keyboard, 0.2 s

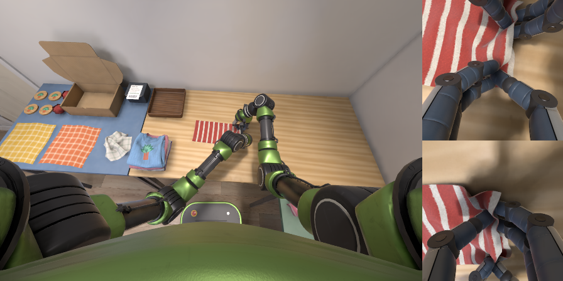R 168 805 488, -3 100 -4, 99 3 -12, 0, tips 0 -6 145, 12 4 146, -12 3 147. L 150 791 412, -2 86 51, 100 2 1, 0, tips 0 6 145, 12 -1 146, -12 -2 146. Base. Head 0 63. Camera 828, 0 89 45, 100 0 0

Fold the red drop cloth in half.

R> a5 r11 w1 L> a5 r9 l1
